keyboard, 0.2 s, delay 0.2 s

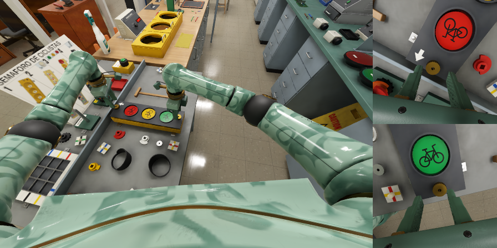R -43 475 358, -2 100 0, 24 0 97, 42. L -373 477 432, 1 100 0, 11 0 -99, 42. Base. Camera 590, 0 85 53, 100 0 0

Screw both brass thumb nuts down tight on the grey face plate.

R> f15 w1 L> a1 f14 x3
